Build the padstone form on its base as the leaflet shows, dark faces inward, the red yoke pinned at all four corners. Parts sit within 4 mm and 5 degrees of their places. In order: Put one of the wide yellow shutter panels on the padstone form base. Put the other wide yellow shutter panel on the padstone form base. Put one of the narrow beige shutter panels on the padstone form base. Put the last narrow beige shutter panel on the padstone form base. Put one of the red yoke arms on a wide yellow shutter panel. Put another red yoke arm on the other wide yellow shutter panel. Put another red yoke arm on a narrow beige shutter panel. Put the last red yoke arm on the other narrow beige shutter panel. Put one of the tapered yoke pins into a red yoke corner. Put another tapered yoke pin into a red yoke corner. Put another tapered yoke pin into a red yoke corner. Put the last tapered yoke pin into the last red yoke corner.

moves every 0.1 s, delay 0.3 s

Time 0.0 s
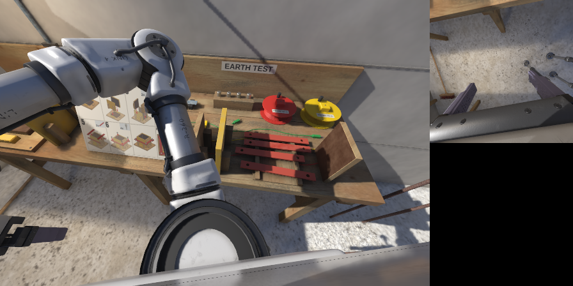C553 R416584259487598514599513500110e473538325

hold
R500498500
R500492500e500492500
R500484500e500483500
R500476500e500477500
R500472500e500475499
R500473500e500475499
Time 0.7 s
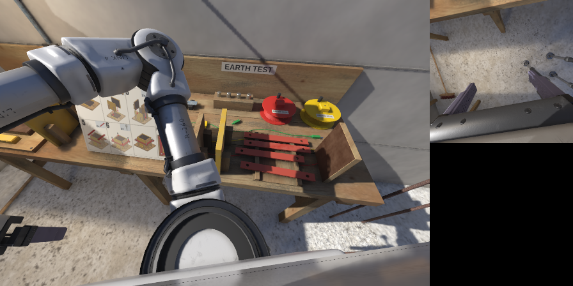C553 R416583259487598514599513500110e473539325

R500476500e500476499
R500478500e500478500
R500479500e500478500
R500479500e500478500
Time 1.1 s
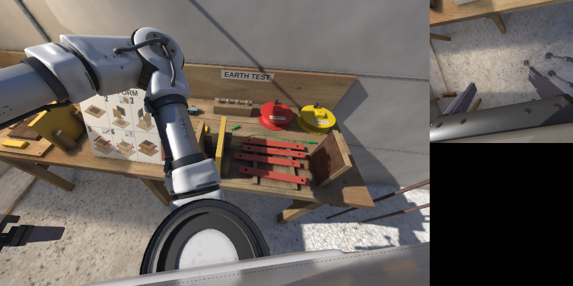C553 R416582259487598514599513500110e473538325

R500480500e500479500
R500484500e499481501
R500492500e499488501
hold
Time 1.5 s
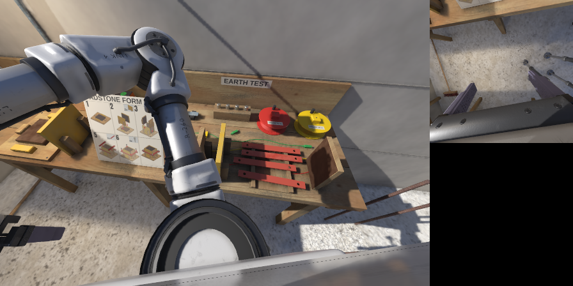C553 R416582259487598514599513500110e473538325

R500500500
hold
hold
R503494503500500500460
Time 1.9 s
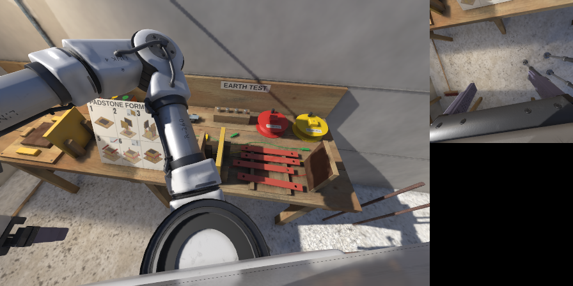C553 R416584259487598514599513500110e473538325

R507489509500500499460
R515488519501501499460
R523490529501502499500
R532495540501502498500
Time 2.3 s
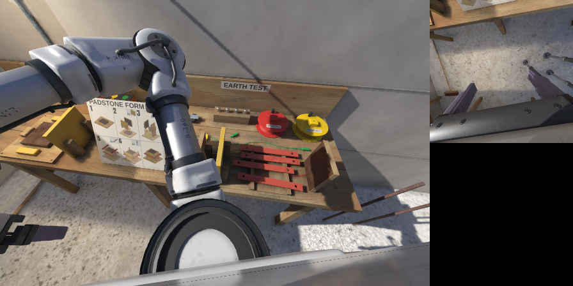C553 R416582260487598514599513500110e474538325

R538499548502502498460e564512513
R542502553502502498471e576509506
R544504554502502497500e582508499
R546505553502502497500e583507489
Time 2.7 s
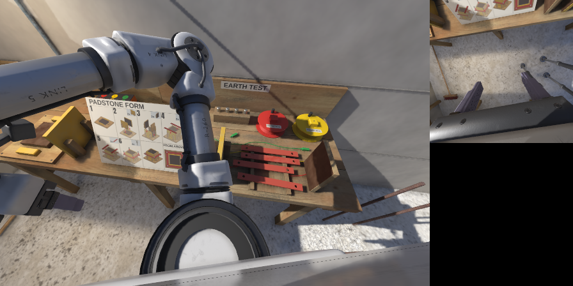C553 R427579273490598515599511498074e487541330

R547505552502502497500e584504479
R549504550502502498500e582501468
R552505547502502498500e577501460
R555505544503503497500e571502454
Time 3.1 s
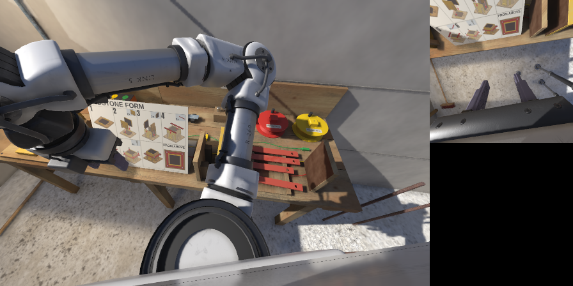C553 R445581295493598518600508496053e520545330

R557505541503503497500e563504450
R559505538503503497500e556507448
R561506535503503498500e550506443
R561513531503503497500e543513447
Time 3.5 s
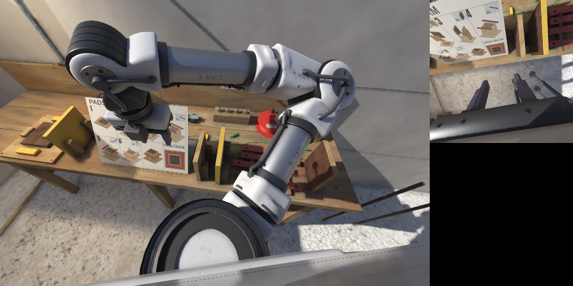C553 R470583316498598521600504492053e559547309

R558522528503503497500e534510448
R548535524e525515458
R537544519501501498500
R522546511
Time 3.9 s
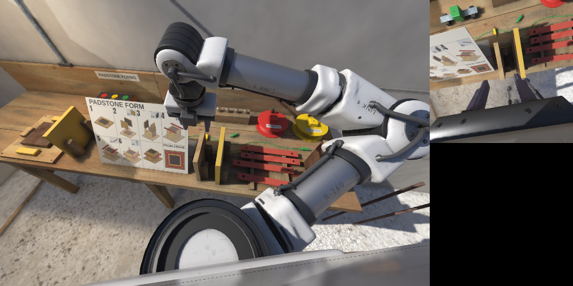C553 R491587328501597524599502489053e574550292

R511540506
R504530502
R501520501
R500510500
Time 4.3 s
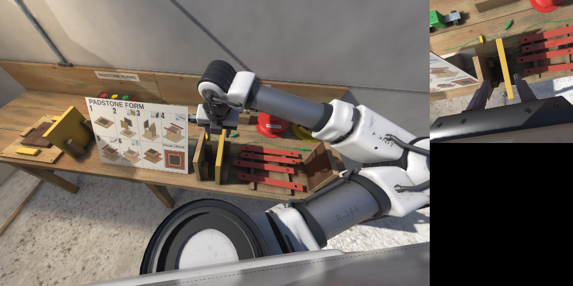C553 R505604334503597525599500488053e583558279

hold
hold
hold
R501507501
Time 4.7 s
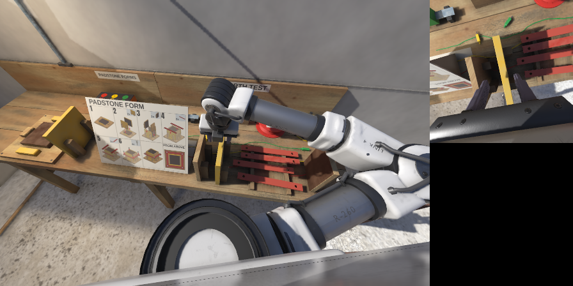C553 R505612334503597525599500488053e584563278

R503515501500501501500
R505523503
R505529505
R503532507
R501531507
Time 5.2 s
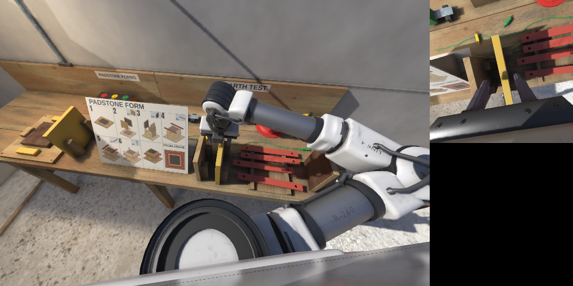C553 R506614335503597525599500487053e584565278

R501524506
R501517504
R500508502
hold
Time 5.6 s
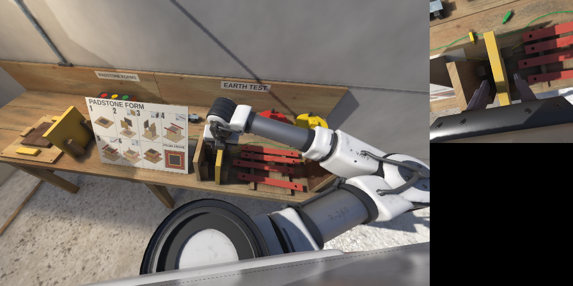C553 R507627337502597525599501487053e585571278

R500500500
hold
R501500500500500500460
R500500500500500500460
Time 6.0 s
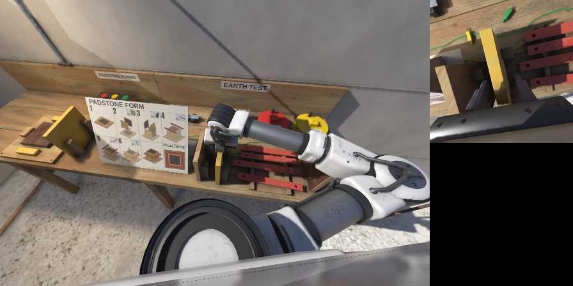C553 R507631338502597525599501487053e585573279

R500500500500500500460
hold
R500500500500500500460
R500500500500500500467
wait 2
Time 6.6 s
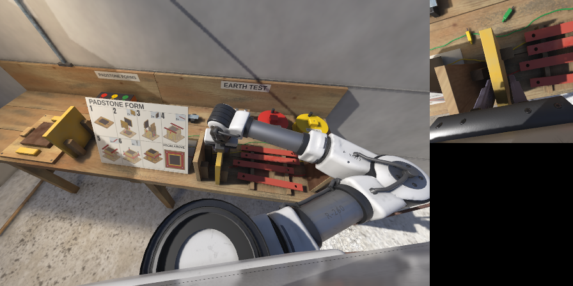C553 R507631338502597525599501487026e585573278

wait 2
R500499500
R500493500
R500485500
R500474500
R500463500e500486499
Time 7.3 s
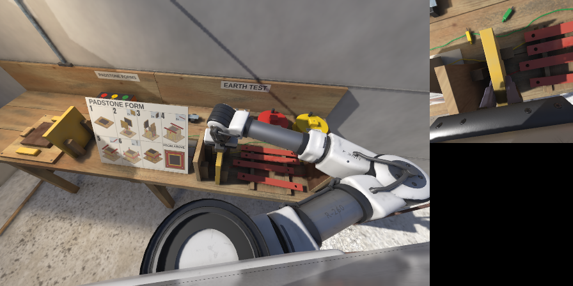C553 R507631338503597525599501487018e585573279

R499452500
R499445500501500501500
R500439501
R500436500
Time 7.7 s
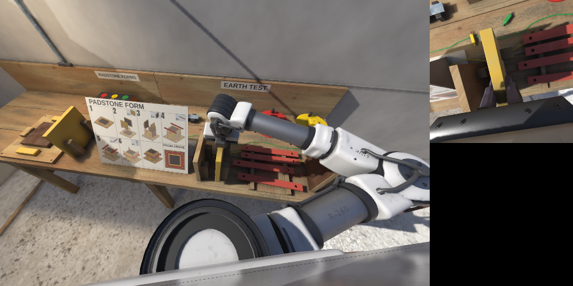C553 R507622338502597525599501487018e585569278

R499435500
R499436500
R500439501
R500444500
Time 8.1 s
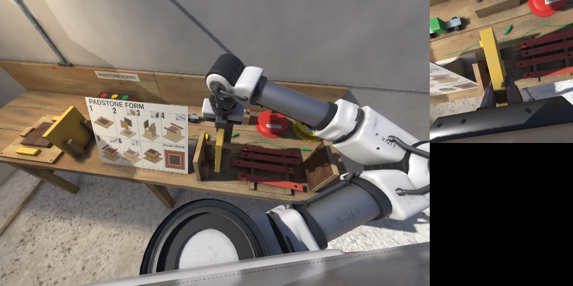C553 R508598338502597525599502487018e583558278

R500453500
R500463500
R500474500500499500500
R500482500e497496504
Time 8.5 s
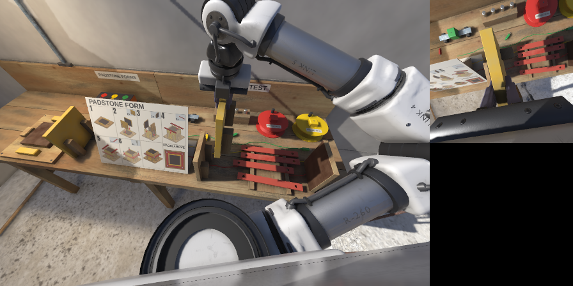C553 R508571338502597525599502487018e578543278

R500491500e499499503
hold
R500499500
hold
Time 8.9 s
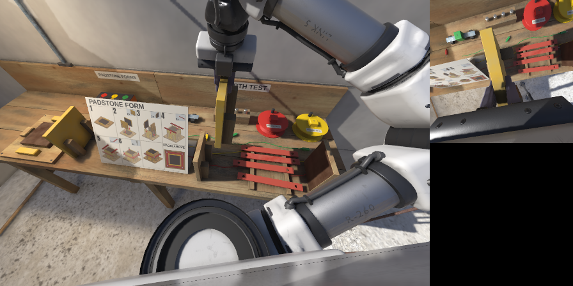C553 R508561338502597525599501487018e577540279

hold
B500501500
B500503500
B500505499
B500507499
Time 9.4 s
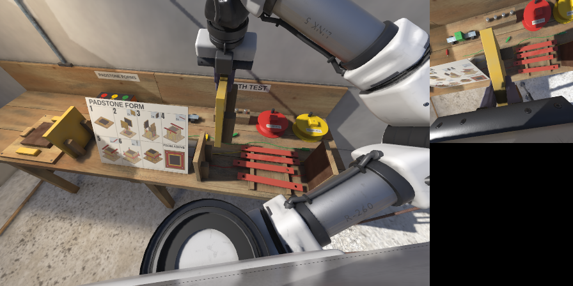C553 R508561339502597525599501487018e576540279

B501509498
B501512498
B501514498
B500516498
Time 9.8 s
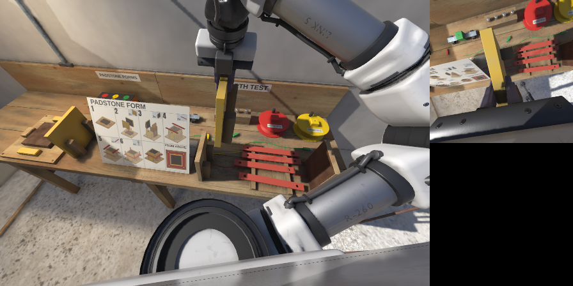C553 R508561339502597525599501487018e577540279

B500518497
B501520497
B501522497
B501523496
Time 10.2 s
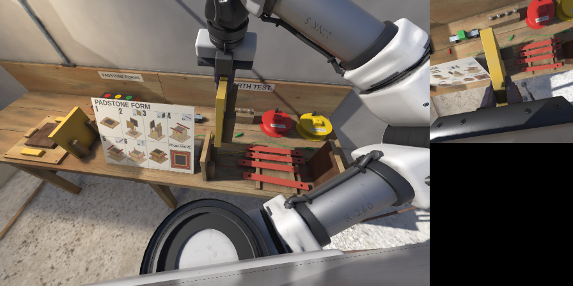C553 R508561339502597525599501487018e577540279

B501525496
B501527496
B501530496
B501531495
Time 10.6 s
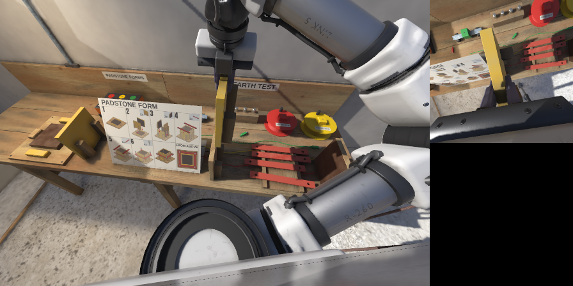C553 R508561339502597525599501487018e578540279

B501533495
B502534495
B502536494
B502537494
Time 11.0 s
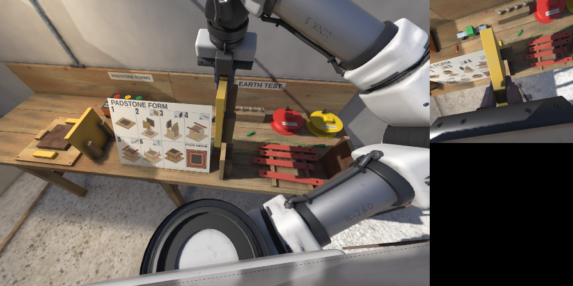C553 R508561339502597525599501487018e578540279

B501538494
B501539494
B502541494
B502543494
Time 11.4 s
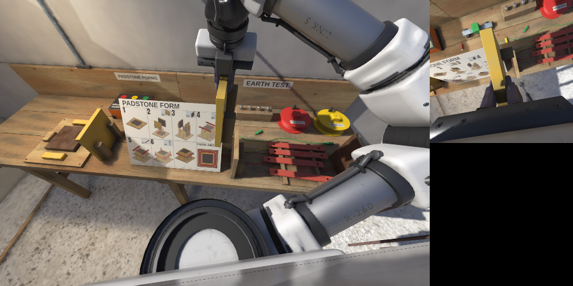C553 R508561339502597525599501487018e578540279

B502544493
B502544493
B502545493
B502546493
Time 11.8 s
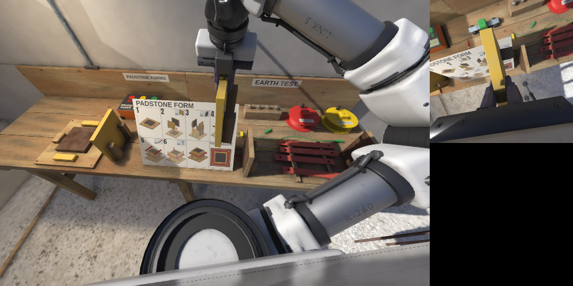C553 R508561339502597525599501487018e579540279

B502546493
B502547493
B502548493
B502548492
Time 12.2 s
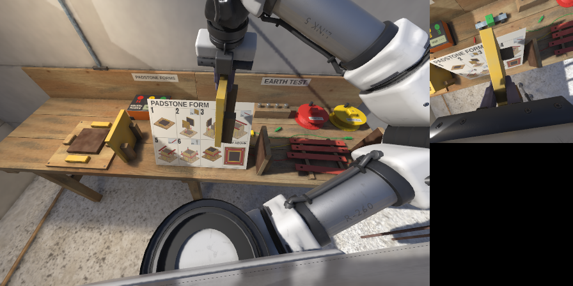C553 R508561339502597525599501487018e577540279

B502548492
B502549492
B502549493
B502549493
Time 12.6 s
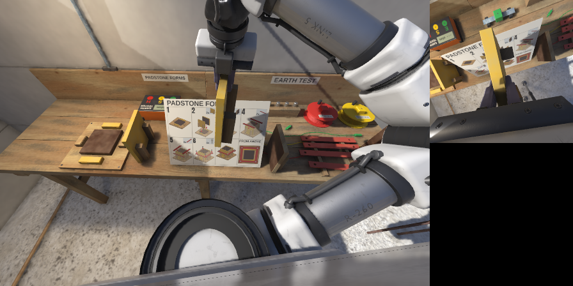C553 R508561339502597525599501487018e579540280

B502549493
B502549492
B502548492
B502548492
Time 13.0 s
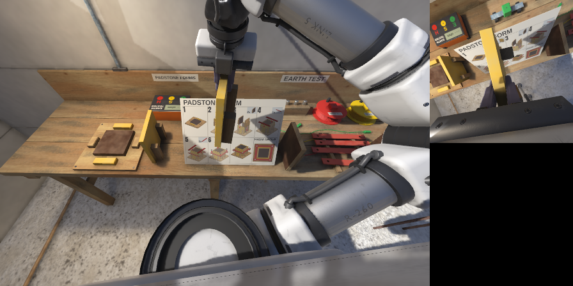C553 R508561339502597525599501487018e579540279

B502548493
B502547493
B502546493
B502546493
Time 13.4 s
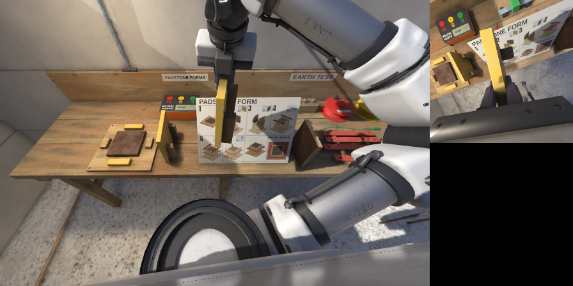C553 R508561339502597525599501487018e579540279

B502545493
B502544493
B502543493
B502542494
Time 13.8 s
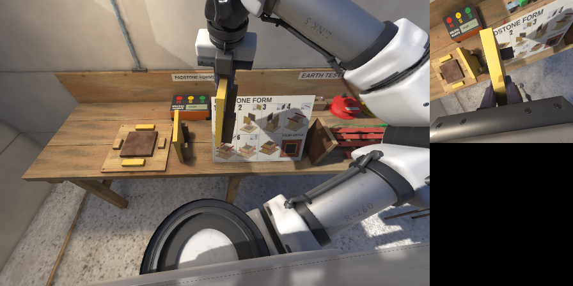C553 R508561339502597525599502487018e578540279

B502541494
B502540494
B501539494
B501537494
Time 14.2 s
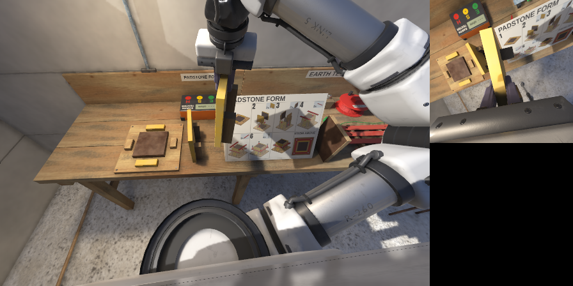C553 R508561339502597525599501487018e577540279

B501535494
B502534495
B502532495
B501531495
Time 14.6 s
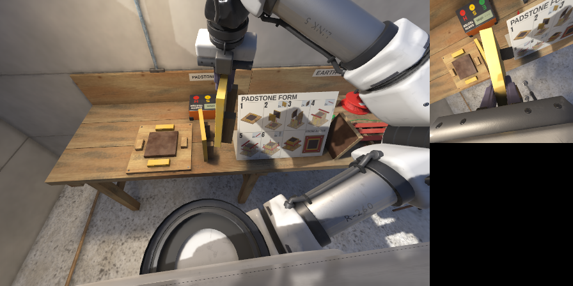C553 R508561339502597525599501487018e578540280

B501529496
B501527496
B501525496
B501524496
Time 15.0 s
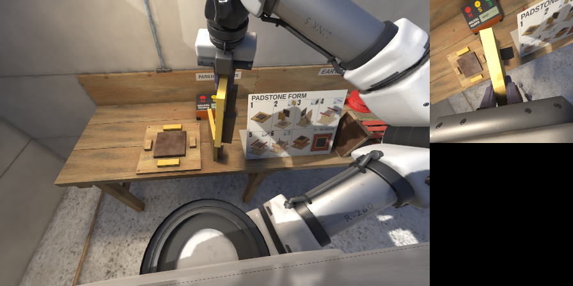C553 R508561339502597525599501487018e576540279

B501522497
B501520497
B501517497
B500515498
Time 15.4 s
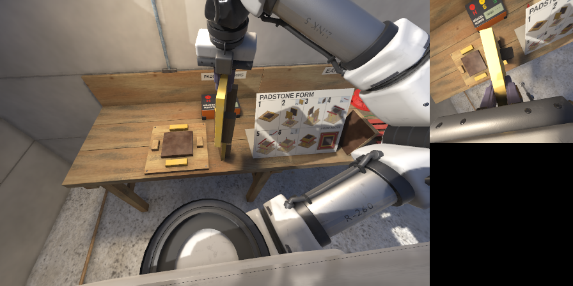C553 R508561339502597525599501487018e578540279

B500513498
B500512498
B501510498
B501507499
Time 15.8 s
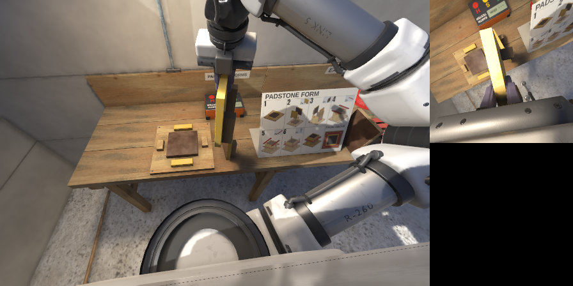C553 R508561339502597525599501487018e577540279

B500505500
hold
hold
hold
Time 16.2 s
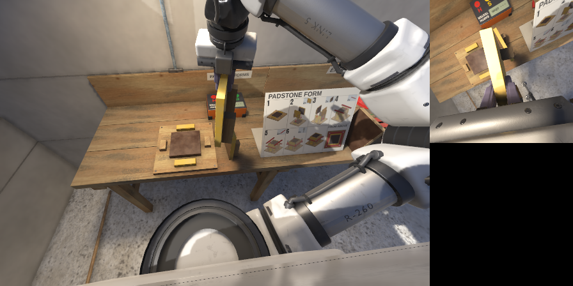C553 R508561339502597525599501487018e577540279

hold
R500499500500497500500
R499499500500493500500
R497500502500488500500
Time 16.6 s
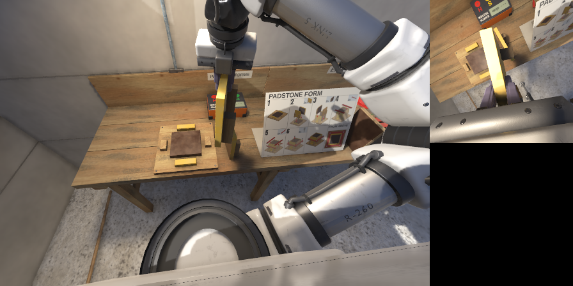C553 R508561339502597525599501487018e576540279

R494502505500485500500
R488505511500480500500e498509514
R482510517500476500500e495503514
R474515527500473500500e490505524
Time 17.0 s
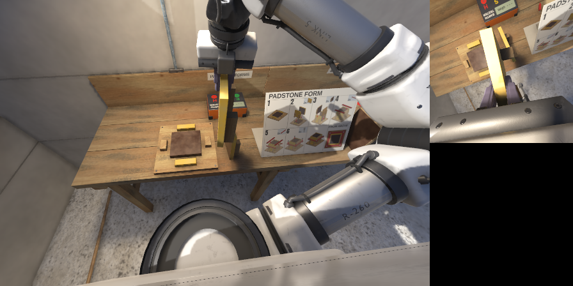C553 R507562339499597525600501499018e577542280

R468519534500472500500e484511536
R464521537500472500500
R465522536501473500500
R468519532501472500500
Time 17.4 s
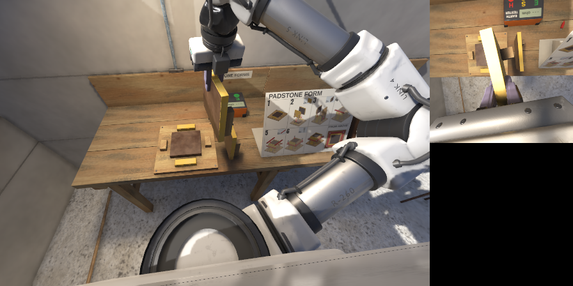C553 R498567348490597523594501534018e575545288

R472517528500471500500
R474515527500471500500
R474516526501471500500
R475517525501471500500
